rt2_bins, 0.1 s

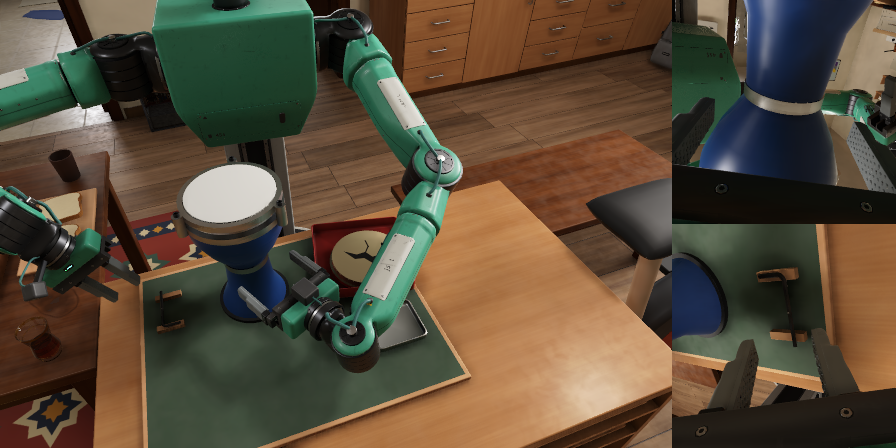R 492 -275 114, -1 49 -87, 9 -87 -49, 44. L 549 -6 129, -84 -54 1, 54 -84 0, 108. Base. Camera 1113 7 753, -72 14 -68, 23 97 -4

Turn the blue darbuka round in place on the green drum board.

0 128 128 128 128 128 128 152 126 127 128 128 128 128 4 128 128 128
